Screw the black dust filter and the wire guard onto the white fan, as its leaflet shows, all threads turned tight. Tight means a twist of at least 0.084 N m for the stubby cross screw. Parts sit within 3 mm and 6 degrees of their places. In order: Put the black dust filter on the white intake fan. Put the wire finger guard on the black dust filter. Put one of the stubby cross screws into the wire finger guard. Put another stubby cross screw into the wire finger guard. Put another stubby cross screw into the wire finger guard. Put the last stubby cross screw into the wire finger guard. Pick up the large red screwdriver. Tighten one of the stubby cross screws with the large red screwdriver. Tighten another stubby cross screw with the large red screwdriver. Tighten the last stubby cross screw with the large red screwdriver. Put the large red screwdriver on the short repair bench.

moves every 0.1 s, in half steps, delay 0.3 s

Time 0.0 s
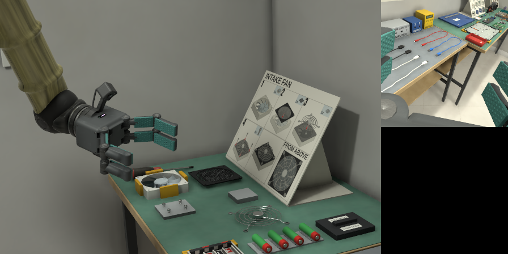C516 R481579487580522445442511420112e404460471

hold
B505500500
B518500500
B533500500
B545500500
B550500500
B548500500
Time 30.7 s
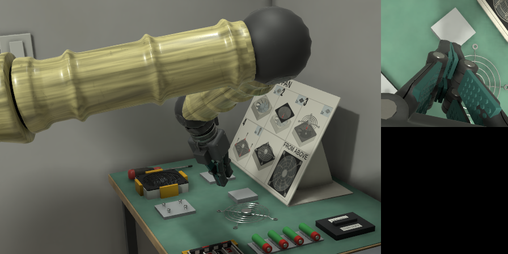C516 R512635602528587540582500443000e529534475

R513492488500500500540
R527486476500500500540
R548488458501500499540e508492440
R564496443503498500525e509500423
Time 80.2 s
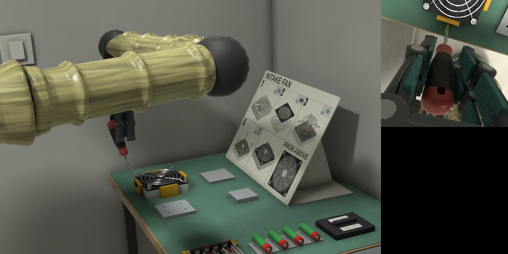C516 R451611630500600500536500407031e511551526

Re500500500
R500500500502500496500
hold
hold
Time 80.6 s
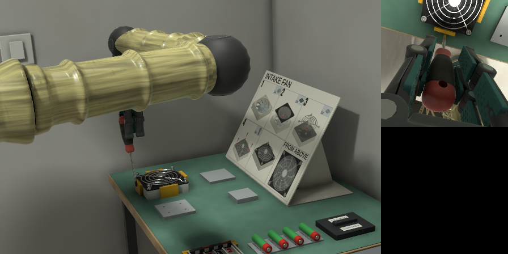C516 R456610632499600500536500407031e511550526

R496482498501490499500
R490464495501476499500
R495456491499458499500e502478496
R508464488497442500500e506490489
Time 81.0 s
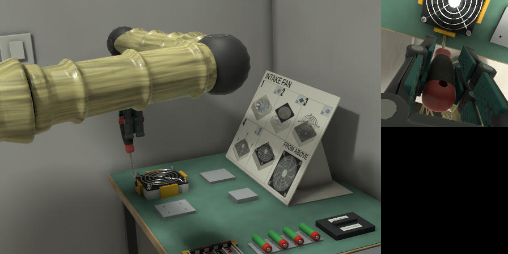C516 R456610632500600500536500407031e511550525

R525480478499424501500e516496473
R536492468500414500500e522498462
R535500464500418500500e524508458
R529498469500430500500e519504464
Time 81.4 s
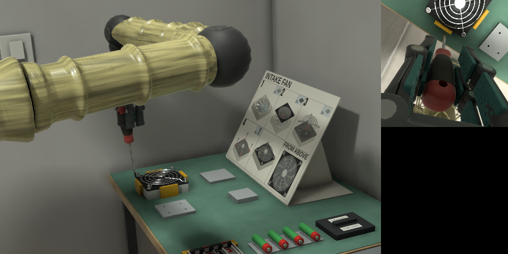C516 R456602630501600500567500426031e512546524

R518508478497448500500
R512512484499468499500
R505508490500484500500
R502502496
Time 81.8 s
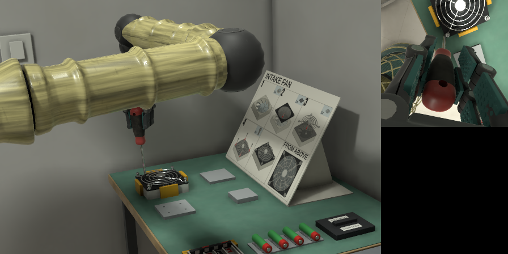C516 R463602623501600501596500473031e517546516

hold
hold
hold
hold
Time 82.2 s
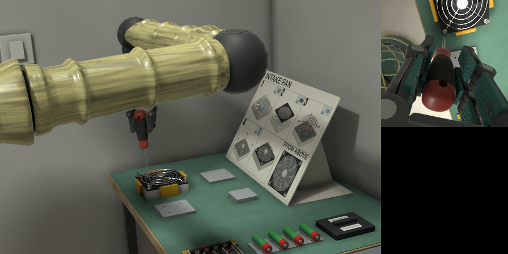C516 R464604621500600501599500484031e518546513

R498502504499516501500e498508504
R498506507499536501500
R500506503500558500500e500502500
R503500500500574500500e500502500
R503498500500582500500
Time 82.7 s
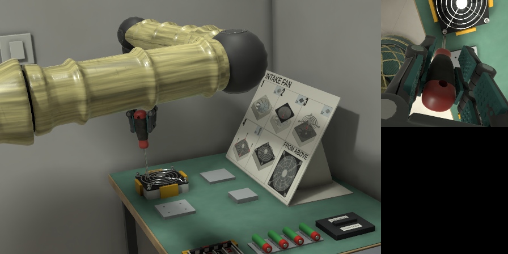C516 R464604621500600500598500479031e518547514

R503498500500578500500e500498500
R500504500500558500500
R499510499500532500500
R500512500500512500500
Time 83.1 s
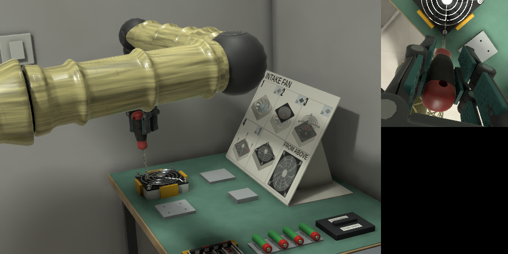C516 R465605622500600500575500434031e518547514

R500514500500510500500
R499510499500542500500e500508500
R500510497500580500500e503512495
R503510497499600501500
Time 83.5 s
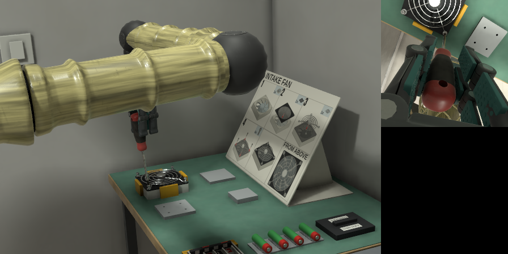C516 R465606622500600500553500415031e518547514

R503510497499604501500e502502496
R502510496498604501500e503508497
R502508496499604501500e500506500
R500508497497602500500e500498500
